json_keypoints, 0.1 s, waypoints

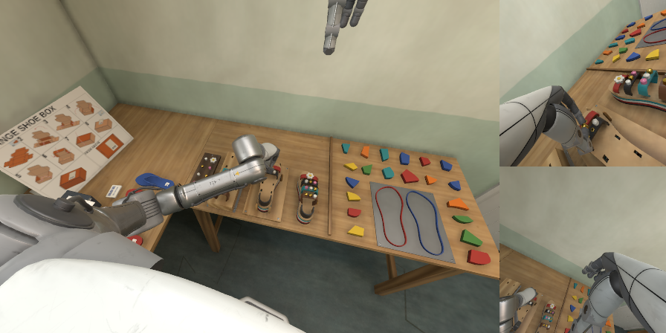R 546 69 622, 0 0 -100, 100 0 0, 104, tips 9 -10 133, 25 112 135, 7 113 135, -11 113 131. L 629 174 95, 6 -1 -100, -97 24 -6, 0, tips 18 -38 122, 19 -61 123, 7 -48 68, -11 -46 60. Base. Head 24 52. Camera 126 31 762, 56 25 -79, 41 -91 0
{"right": {"points": [546.3, 69.1, 742.4, 484.1, 68.8, 622.5, 607.8, 68.9, 622.2], "thumb": [8.8, -10.0, 133.1], "index": [24.9, 112.2, 134.9], "middle": [6.5, 112.7, 135.3], "ring": [-11.4, 113.1, 131.3]}, "left": {"points": [622.8, 175.3, 214.3, 619.7, 176.6, 93.9, 639.3, 171.8, 95.1], "thumb": [17.7, -38.3, 121.7], "index": [19.0, -61.2, 123.4], "middle": [7.3, -48.1, 67.6], "ring": [-10.9, -46.1, 60.5]}, "base": [0.0, 0.0, 0.000], "head": [0.422, 0.902]}

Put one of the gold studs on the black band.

{"right": {"points": [545.4, 69.5, 742.7, 483.4, 69.3, 622.8, 607.1, 69.4, 622.6]}, "left": {"points": [621.3, 176.3, 213.9, 618.8, 177.3, 93.5, 638.8, 172.3, 94.8], "thumb": [17.6, -45.1, 119.1], "index": [19.7, -54.6, 119.8], "middle": [7.3, -48.1, 67.5], "ring": [-10.9, -45.3, 60.9]}, "base": [-0.2, 0.4, 0.000]}
